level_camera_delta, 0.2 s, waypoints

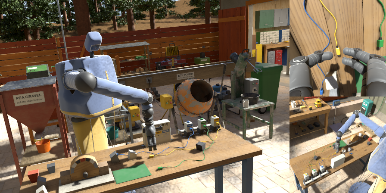R -19 785 1577, 4 100 -1, 4 -1 -100, 25, tips 0 -24 159, 15 23 160, -15 23 160. Base. Camera 852, -2 25 97, 100 9 0

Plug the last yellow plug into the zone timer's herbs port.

R502531501500474512501t500499500i500501500m500500500 B500500500
